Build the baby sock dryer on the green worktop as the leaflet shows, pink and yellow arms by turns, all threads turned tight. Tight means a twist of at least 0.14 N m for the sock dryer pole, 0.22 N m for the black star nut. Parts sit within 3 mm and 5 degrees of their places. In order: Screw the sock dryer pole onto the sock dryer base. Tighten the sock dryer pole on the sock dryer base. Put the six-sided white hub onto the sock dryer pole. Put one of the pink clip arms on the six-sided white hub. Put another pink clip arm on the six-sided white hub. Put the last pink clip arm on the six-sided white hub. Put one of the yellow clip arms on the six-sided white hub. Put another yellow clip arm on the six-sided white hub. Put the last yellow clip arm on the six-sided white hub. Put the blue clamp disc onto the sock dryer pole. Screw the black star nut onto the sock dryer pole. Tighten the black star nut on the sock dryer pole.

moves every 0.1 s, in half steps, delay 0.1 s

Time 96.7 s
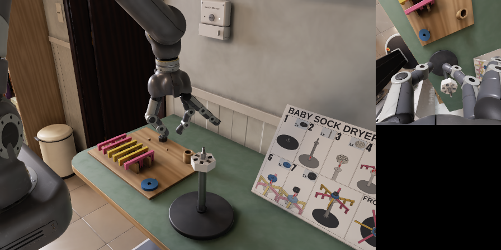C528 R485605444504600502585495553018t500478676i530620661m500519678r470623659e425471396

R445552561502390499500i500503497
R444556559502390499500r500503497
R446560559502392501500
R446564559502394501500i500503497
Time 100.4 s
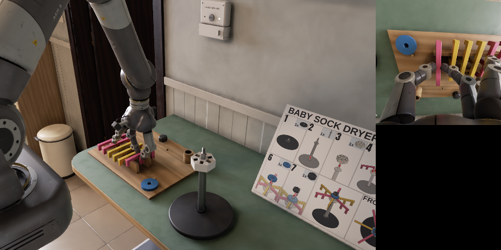C528 R460637472495600505429493570006t500484676i530608670m500513678r470609670e442486412

R570408455499480502500i500494503r500499501
R587420446499474502500i500494503r500496502e523464435
R594428442498472501500
R595434440498472501500i500495502r500501499
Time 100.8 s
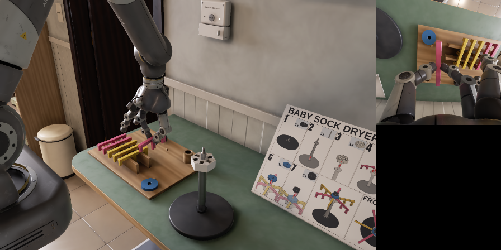C528 R477618461494600504418493557006t500484676i530601674m500513678r470603673e446477397

R599438437498470501500i500495502
R601442436498472501500
R599446439498474501500
R594456442498476501500
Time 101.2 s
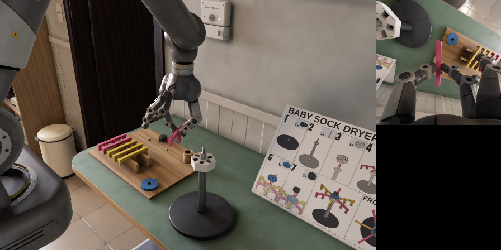C528 R495605449494600503409493540006t500484676i530596675m500513678r470602674e450474388

R582474450499480498500
R563494459500486500500
R533512478
R511524495
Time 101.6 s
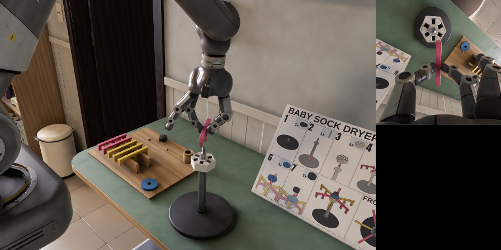C528 R513599438493600502404493526006t500484676i530596676m500513678r470602674e457475382

R501518502
R498506501499500498500
hold
hold
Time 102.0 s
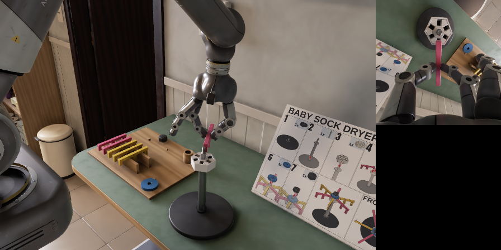C528 R514603437493600502403493525006t500484676i530596676m500513678r470602674e458476383

hold
R499508498500506500500
R501516496500510500500
R501518498
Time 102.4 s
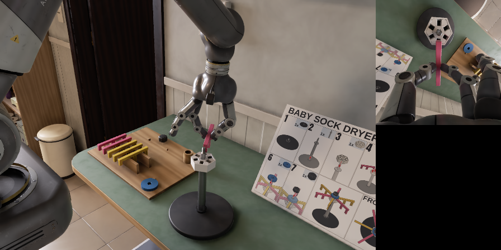C528 R514604437493600502404493528006t500484676i530596676m500513678r470602674e459476384

R500518500
R498516501
R499514498
R499508498
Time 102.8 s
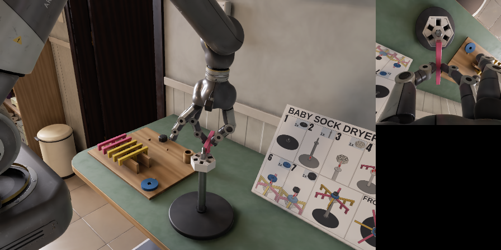C528 R514607437493600502405493529006t500484675i530596676m500513678r470602674e460477385

hold
hold
R499494496506500500500
R499488496510500499500
